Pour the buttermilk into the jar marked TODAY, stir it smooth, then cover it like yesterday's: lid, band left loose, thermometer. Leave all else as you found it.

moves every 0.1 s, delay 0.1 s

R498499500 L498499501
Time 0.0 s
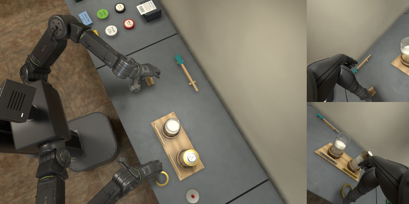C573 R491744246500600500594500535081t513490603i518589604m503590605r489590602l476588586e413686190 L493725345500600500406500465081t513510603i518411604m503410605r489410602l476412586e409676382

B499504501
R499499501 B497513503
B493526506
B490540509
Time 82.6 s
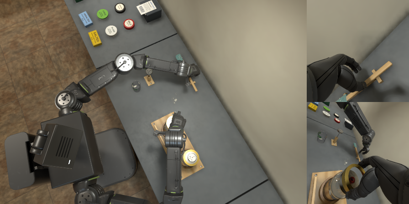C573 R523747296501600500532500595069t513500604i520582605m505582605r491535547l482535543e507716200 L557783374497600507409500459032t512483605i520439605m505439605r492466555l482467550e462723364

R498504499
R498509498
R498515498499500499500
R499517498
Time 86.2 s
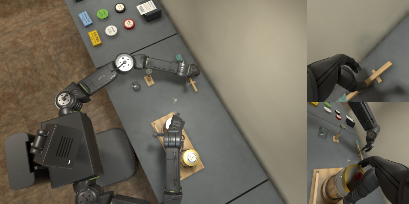C573 R522756295501600499532501595081t513490603i520589604m505589605r491534555l482533549e507720199 L557783374497600507409500459032t512483605i520439605m505439605r492466555l482467550e462723364

hold
hold
hold
hold
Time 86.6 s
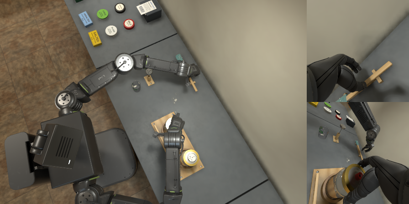C573 R522756295501600499532501595081t513490603i520589604m505589605r491534555l482533549e507720199 L557783374497600507409500459032t512483605i520439605m505439605r492466555l482467550e462723364

hold
hold
hold
hold
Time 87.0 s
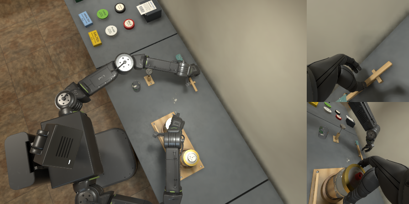C573 R522756295501600499532501595081t513490603i520589604m505589605r491534555l482533549e507720199 L557783374497600507409500459032t512483605i520439605m505439605r492466555l482467550e462723364

hold
hold
hold
hold
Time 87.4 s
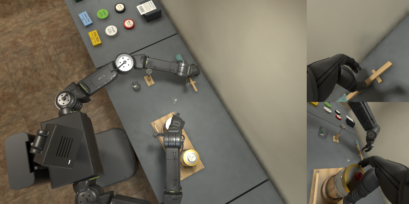C573 R522756295501600499532501595081t513490603i520589604m505589605r491534555l482533549e507720199 L557783374497600507409500459032t512483605i520439605m505439605r492466555l482467550e462723364

hold
hold
hold
hold
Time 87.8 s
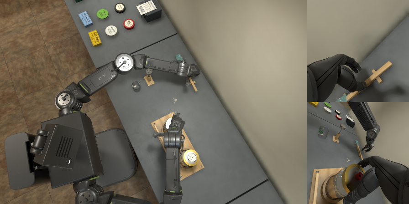C573 R522756295501600499532501595081t513490603i520589604m505589605r491534555l482533549e507720199 L557783374497600507409500459032t512483605i520439605m505439605r492466555l482467550e462723364

hold
hold
hold
hold
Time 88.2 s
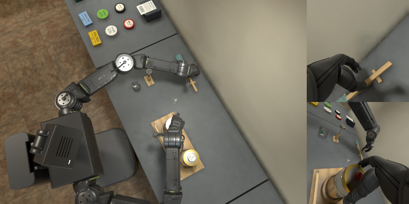C573 R522756295501600499532501595081t513490603i520589604m505589605r491534555l482533549e507720199 L557783374497600507409500459032t512483605i520439605m505439605r492466555l482467550e462723364

hold
hold
hold
hold
